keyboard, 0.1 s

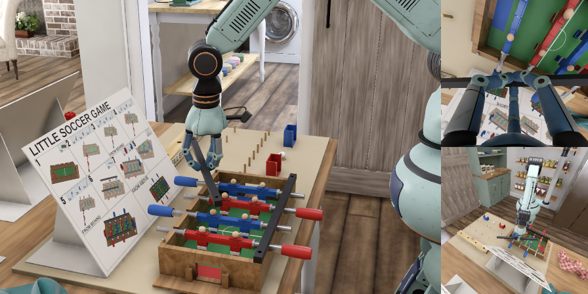R -38 515 1121, -1 100 5, -40 4 -92, 8, tips 0 -9 143, 6 0 145, -19 9 146. Base. Camera 661, -1 39 92, 100 2 0

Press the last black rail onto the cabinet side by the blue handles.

> a3 f2 s13 e4 z9
